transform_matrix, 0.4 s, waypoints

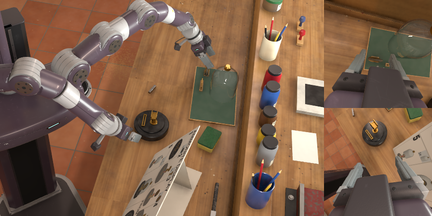R 260 295 173, -24 52 -82, 91 42 0, 94. L 46 822 101, 38 44 -81, 77 -64 1, 67. Base. Camera 1219 -241 1604, -53 38 -76, 52 85 6
right matrix: -0.344 0.908 -0.240 0.260 0.745 0.420 0.518 0.295 0.571 0.000 -0.821 0.173; gripper: 0.094
left matrix: 0.514 0.771 0.376 0.046 0.630 -0.637 0.444 0.822 0.581 0.009 -0.814 0.101; gripper: 0.067
base: 0.000 0.000 0.000

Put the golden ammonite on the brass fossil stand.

right matrix: -0.345 0.908 -0.240 0.260 0.745 0.420 0.519 0.295 0.572 0.000 -0.820 0.173
left matrix: 0.519 0.771 0.369 0.040 0.632 -0.637 0.441 0.818 0.575 0.004 -0.818 0.042
